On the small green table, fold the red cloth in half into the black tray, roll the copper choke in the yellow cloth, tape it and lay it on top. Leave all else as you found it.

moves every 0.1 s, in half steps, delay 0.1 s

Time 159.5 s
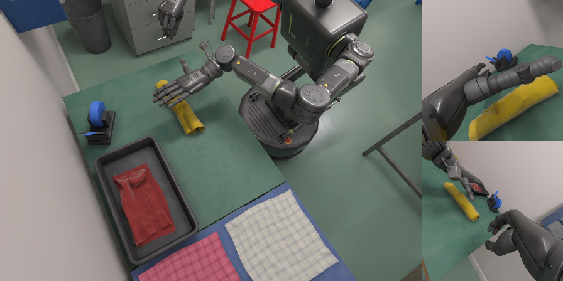C563 R476683455484594470456466417020t515530625i524564625m507564625r490540566l478540559e517671560 L484696388461589475576546546096t623497533i527356597m505347602r482355597l460376584e587661361

L598478446503522494500e612494430
L598478446503522494500e617498439
L600482445503524494500e623502446
L600480445503524494500e629500457
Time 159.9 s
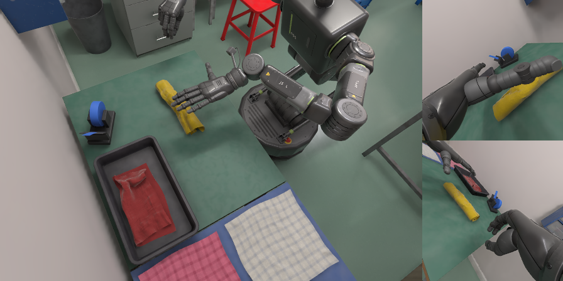C563 R476683455484594470457466417020t515530625i524564625m507564625r490540566l478540559e517671560 L502690379461590482583543535096t622497533i527356597m505347602r482355597l460375583e609659347

L598480446503522494500
L598478446502522492500
L595482448502522492500
L588482452502522495500
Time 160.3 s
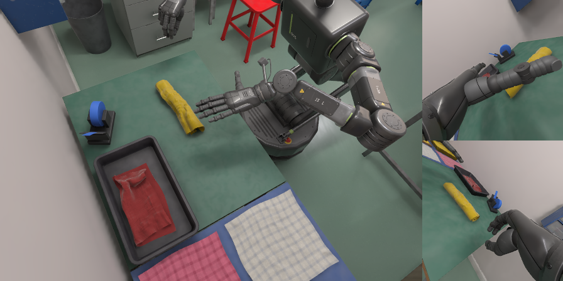C563 R476683455484594470457466417020t515530625i524564625m507564625r490540566l478540559e517671560 L522687368462592490589539522096t622497533i527356597m505347602r482355597l460375583e635659341

L572486461502518495500
L553488471503512496500
L529492486501506497500
hold
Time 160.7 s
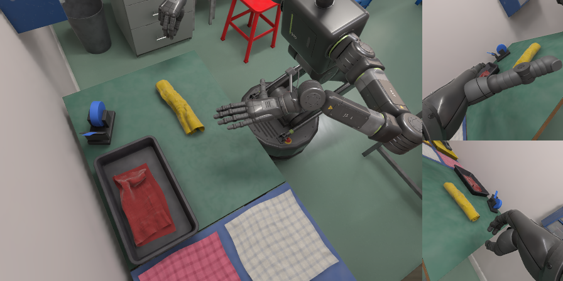C563 R476683455484594470457466417020t515530625i524564625m507564625r490540566l478540559e517671560 L539684359465594497593535509096t622497533i527356597m505347602r482355597l460375583e653663341

hold
hold
hold
hold
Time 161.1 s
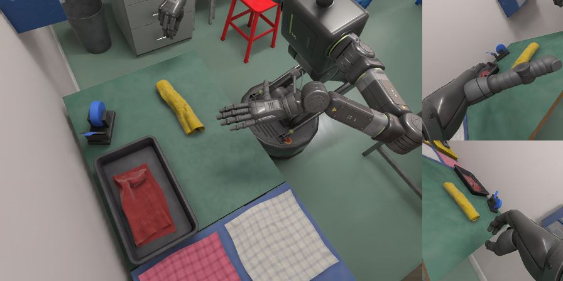C563 R476683455484594470457466417020t515530625i524564625m507564625r490540566l478540559e517671560 L540683359466594497593535509096t622497533i527356597m505347602r482355597l460375582e654663341

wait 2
L499498503 B503500501
B510501506
B521503513
L498502496 B532505520
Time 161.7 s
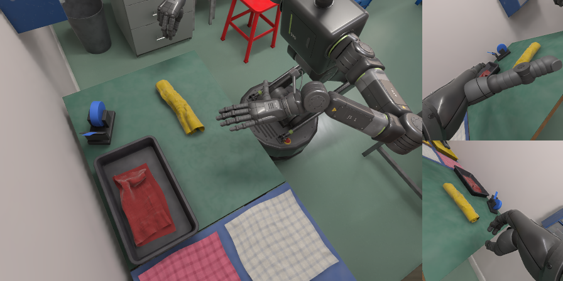C563 R474682452484594469458465416020t515530625i524564625m507564625r490540566l478540559e515671558 L540683357465594496593535510096t622497533i527356597m505347602r482355597l460375582e653663340

B542506526
B549507531
B555508534
B558509536
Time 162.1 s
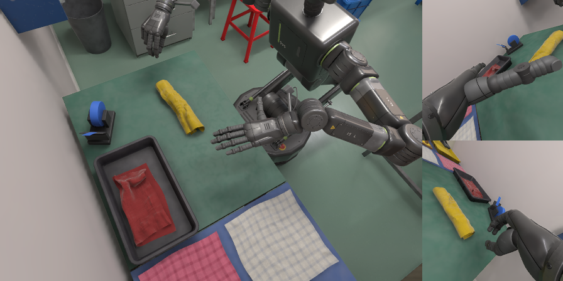C563 R462683427487594468464466413020t515530625i524564625m507564625r490540566l478540559e496671539 L535684337466594493592535517096t622497533i527356597m505347602r482355597l460375582e650663331

B560509537
B558509537
B555508535
B550508532
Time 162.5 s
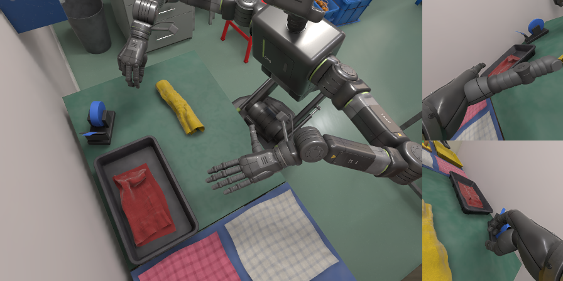C563 R450683396490594468473466410020t515530625i524564625m507564625r490540566l478540559e471671508 L531684314467594490590534526096t622497533i527356597m505347602r482355597l460375582e647663318

B542506526
L504496503 B533505521
B523503514
B512502507
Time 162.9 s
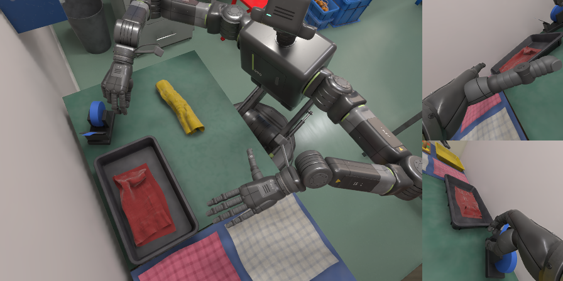C563 R443683369493594467480466408020t515530625i524564625m507564625r490540566l478540559e455671483 L531684295468594488588534533096t622497533i527356597m505347602r482355597l460375582e645663308

hold
hold
hold
hold
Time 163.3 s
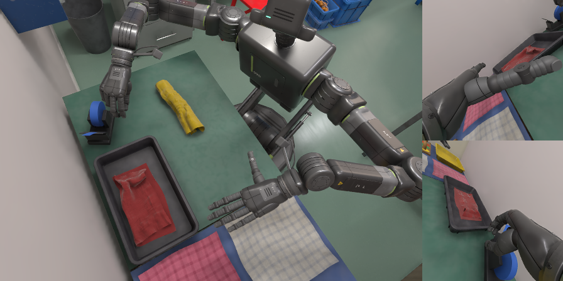C563 R443682366493594466482466408020t515530625i524564625m507564625r490540566l478540559e452671479 L531683292468594487587535534096t622497533i527356597m505347602r482355597l460375582e645663306

hold
hold
hold
R500496500
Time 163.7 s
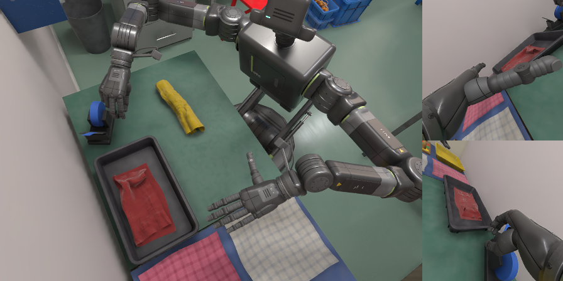C563 R442683365493594467482466408020t515530625i524564625m507564625r490540566l478540559e452671478 L531684292468594487587534534096t622497533i527356597m505347602r482355597l460375582e645663306

R489492488503496501500t500495500i500505500m500505500 L501498502
R472486474508492502500
R450474454514486504500
R434466438517482507500
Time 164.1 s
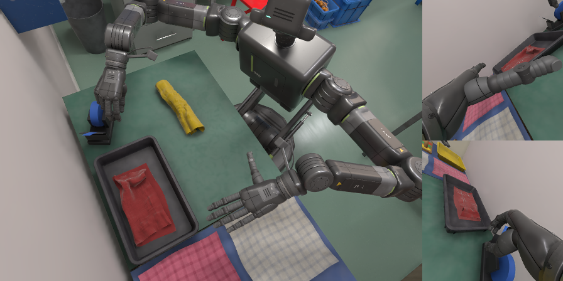C563 R439682362494595470485469406029t515525625i524569625m507569625r490540566l478540559e451671474 L531684292468594487587535534096t622497533i527356597m505347602r482355597l460375582e645663306

R428462430519480506500
R430462431519480506500
R444466447515484506500
R461476462510490506500
